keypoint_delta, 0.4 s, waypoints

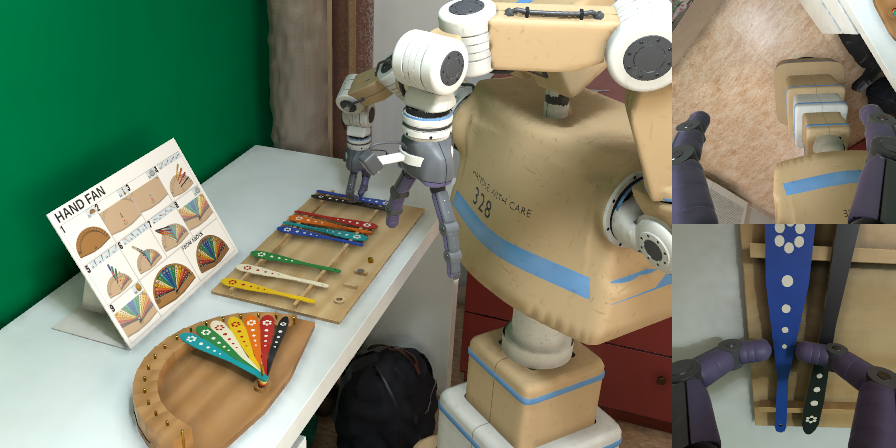R 55 936 1955, 0 100 0, -40 0 -92, 18, tips 0 -18 130, 0 17 130. L 108 510 939, 0 100 0, -44 0 90, 126, tips 0 75 146, 0 -74 147. Base. Camera 1678, 0 46 89, 100 0 0

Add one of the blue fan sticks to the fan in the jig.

R502502505493501484508501518t500504500i500496500 L500500500500499500500500500 B500500500
